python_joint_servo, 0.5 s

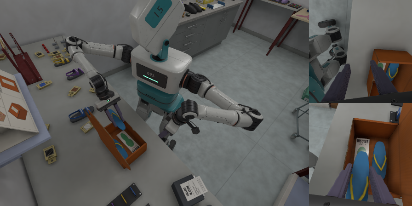R joints 112 47 -110 123 -74 49 -5, 398 -52 962, 10 50 -86, 96 -26 -4, 42. L joints 102 71 -81 127 -64 88 -32, 336 211 1017, 0 -32 -95, 100 -1 1, 50. Torso joints 332. Base. Camera 738 348 1730, -58 -30 -76, -52 85 6
right.servo_j([1.962, 0.823, -1.920, 2.140, -1.299, 0.852, -0.080])
right.gripper.move(0.042)
left.servo_j([1.789, 1.241, -1.415, 2.214, -1.125, 1.538, -0.553])
left.gripper.move(0.050)
torso.move(0.332)
base.move(0.000, 0.000, 0.000)

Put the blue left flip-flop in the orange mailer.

right.servo_j([1.918, 0.519, -1.890, 1.941, -1.294, 0.790, 0.031])
right.gripper.move(0.038)
left.servo_j([1.785, 1.242, -1.417, 2.218, -1.129, 1.533, -0.553])
torso.move(0.334)
